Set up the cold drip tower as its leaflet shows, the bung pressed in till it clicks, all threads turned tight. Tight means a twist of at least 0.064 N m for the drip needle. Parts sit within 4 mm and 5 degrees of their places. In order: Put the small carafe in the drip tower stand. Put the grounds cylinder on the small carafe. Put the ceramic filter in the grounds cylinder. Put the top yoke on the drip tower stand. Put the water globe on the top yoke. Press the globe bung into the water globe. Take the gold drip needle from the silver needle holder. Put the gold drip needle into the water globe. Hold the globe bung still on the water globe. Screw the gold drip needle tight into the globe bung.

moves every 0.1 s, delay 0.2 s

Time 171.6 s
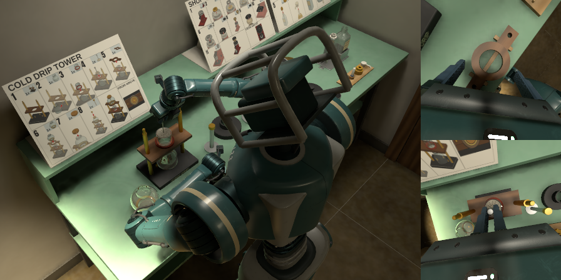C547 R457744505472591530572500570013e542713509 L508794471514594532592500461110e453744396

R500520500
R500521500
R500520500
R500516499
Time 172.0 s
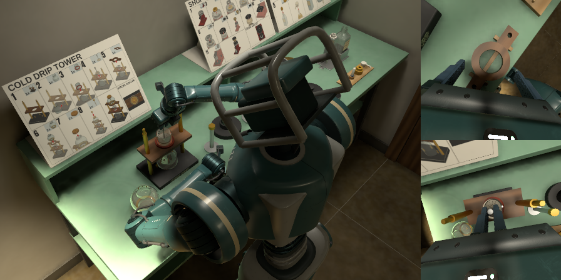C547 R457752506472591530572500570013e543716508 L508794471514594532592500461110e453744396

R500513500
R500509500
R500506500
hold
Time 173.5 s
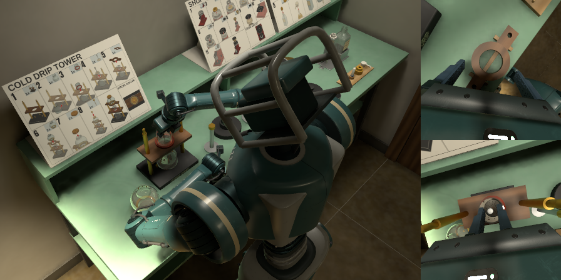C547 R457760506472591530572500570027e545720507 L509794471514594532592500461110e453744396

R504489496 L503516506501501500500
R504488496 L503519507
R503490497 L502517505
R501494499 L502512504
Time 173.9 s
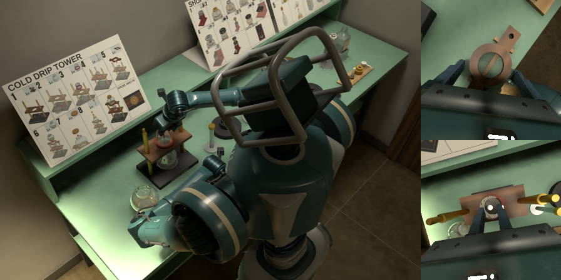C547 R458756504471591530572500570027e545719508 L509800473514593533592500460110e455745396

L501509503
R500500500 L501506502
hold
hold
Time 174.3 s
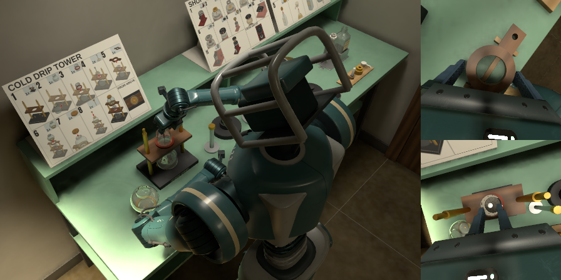C547 R458754504471591530572500570027e545718508 L510805475514593533592500460110e457746397

L500500500500500500475
hold
hold
hold
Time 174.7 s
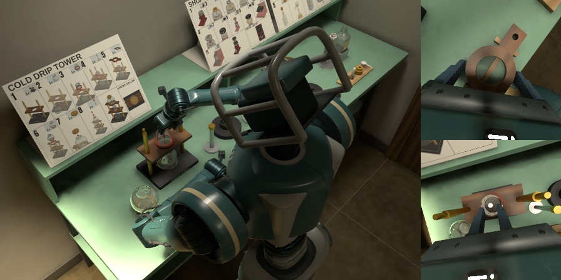C547 R458754504471591530572500570027e545718508 L510806475514593533592500460104e458747397

hold
hold
L500500500500500500492
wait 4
R506498501500498500500
R514497502500495500500 L500498500
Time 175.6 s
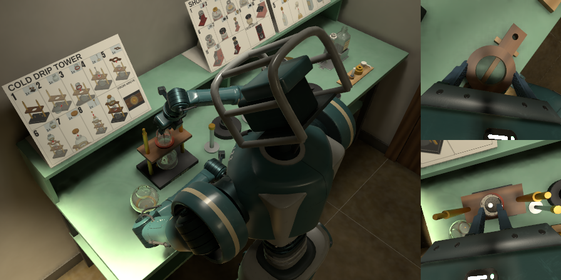C547 R458754504471591530572500570027e545718508 L510806475514593533592500460092e458747397

R525496504499491500500 L500492500
R534495505499488499500 L499484500
R541494506500486499500 L497476500
R544495507500485500500 L493470500
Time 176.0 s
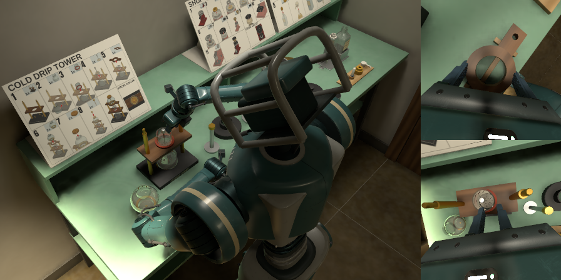C547 R467753505469591526564500577027e552718511 L510803475514593533592500460092e457746397

R545496507499484500500 L483465501
R545497507499484499500 L473463502
R540498507499485499500 L467463504
R534499506499488499500 L466463507
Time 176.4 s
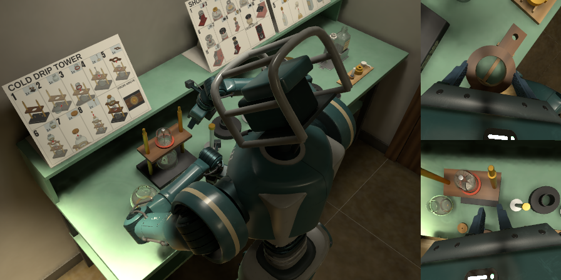C547 R486750508464591518545500589027e574715517 L505789475514593533592500460092e452742398

R527500505500491499500 L466463509499501501500
R520500504500493500500 L467463511
R512500502499495500500 L468463513
R507500502 L468463514
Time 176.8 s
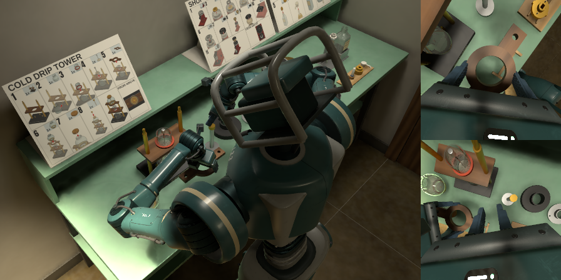C547 R500750510462592512529500596027e593710517 L490772478514594532591500460092e443733398

L469463517
L470463519
L472463521
L474464522
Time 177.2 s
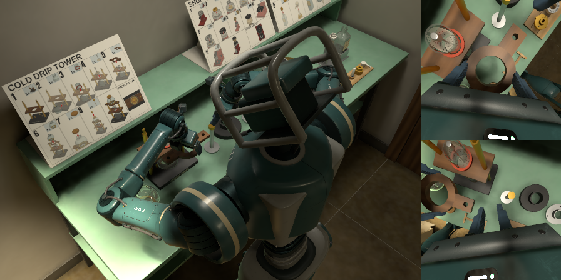C547 R503750511462592510526500597027e597709516 L476756485514594532591500460092e437723401

L476467522
L479471521501500501500
L484482518
L490493513
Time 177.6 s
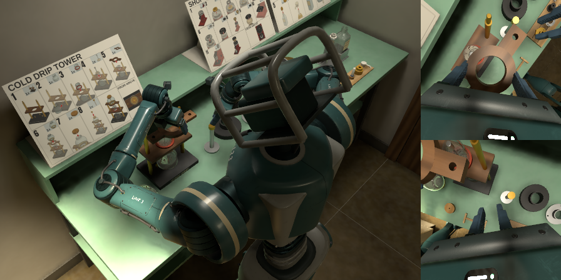C547 R503750511462592510526500597027e597709516 L465740494514594532591500459092e436712407

L495501507500500500500
L498505502
L500505500
hold
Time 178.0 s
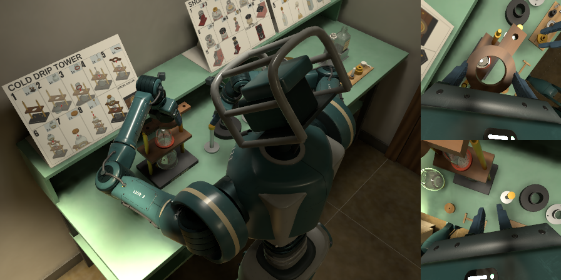C547 R503750511462592510526500597027e597709516 L461738499514594532591500459092e437708411

hold
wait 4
L499500501
L498500503
L497500504
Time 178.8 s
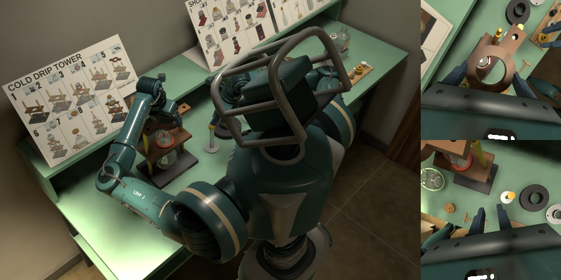C547 R503750511462592510526500597027e597709516 L461739499514594532591500459092e437709411

L497500504
L497500504
L497500504
L497500504
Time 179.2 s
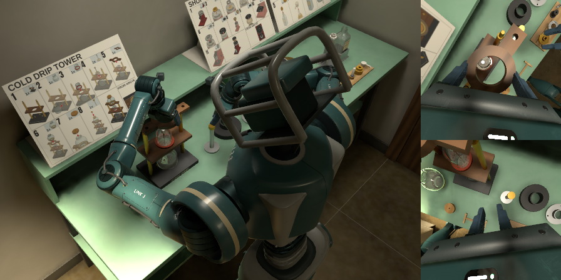C547 R503750511462592510526500597027e597709516 L460739501514594532591500459092e438708412

L497500503
L497500503
L497500504
L497500504
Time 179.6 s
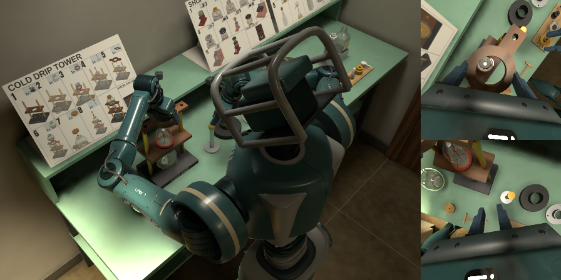C547 R503750511462592510526500597027e597709516 L458739502514594532591500459092e438708413

L497500504
L496500504
L497500504
L498502503
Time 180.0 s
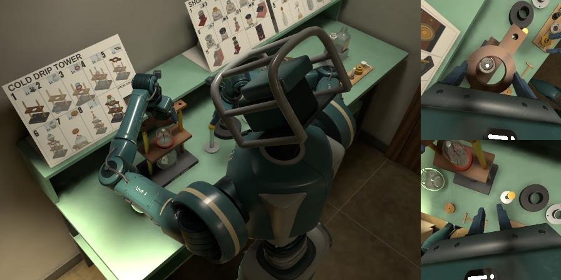C547 R503750511462592510526500597027e597709516 L457739504514594532591500459092e439707414

L499504501
L500505500
L500505500
L500504500
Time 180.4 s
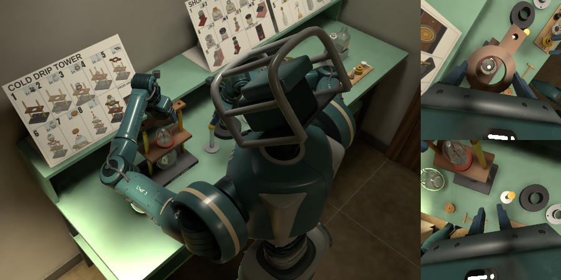C547 R503750511462592510526500597027e597709516 L456740505514594532591500459092e440707415

L500505500
L500505500
L500505500500500499500
L500505500
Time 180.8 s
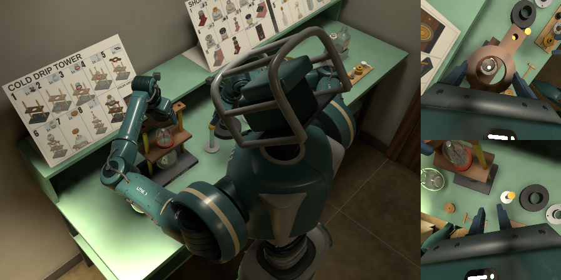C547 R503750511462592510526500597027e597709516 L456742505514594532591500459092e440708415

L500505500
L500505500
L500505500
L500505500
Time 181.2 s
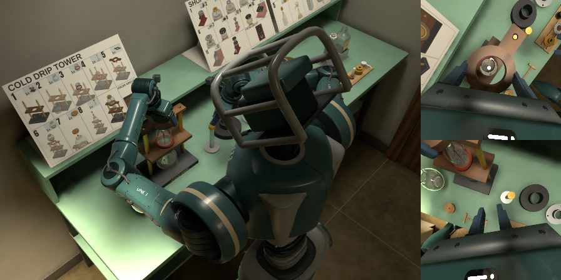C547 R503750511462592510526500597027e597709516 L456745505515593532591500459092e440709414

L500505500
L500505500
L500505500
L500500500500500500500
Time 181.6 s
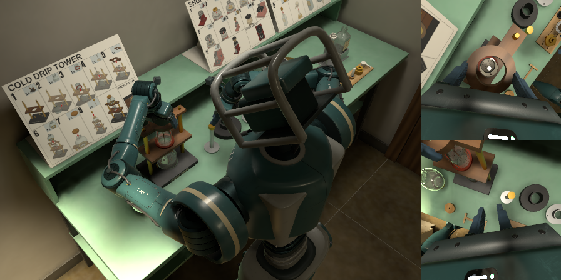C547 R503750511462592510526500597027e597709516 L456747505515593533591500459092e440710414

hold
hold
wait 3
L500500500500500500517
hold
